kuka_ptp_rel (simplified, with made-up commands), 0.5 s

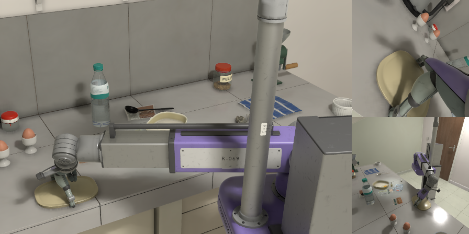R joints -79 87 158 -31 -76 54, 266 647 4, -1 -20 -98, 90 42 -10, 93, tips 25 -20 118, 21 131 99, 3 128 107, -8 26 67, -18 28 72. Torso joints 547. Camera -997 510 906, 88 -13 -46, -14 -99 2

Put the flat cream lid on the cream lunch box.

PTP_REL {A1 -0.03, A2 0.47, A3 -0.6, A4 0.06, A5 -0.41, A6 -0.23}
SET_thumb({thumb_x -0.1, thumb_y -2.5, thumb_z 0.1})
SET_little({little_x -0.1, little_y -0.1, little_z -1.0})
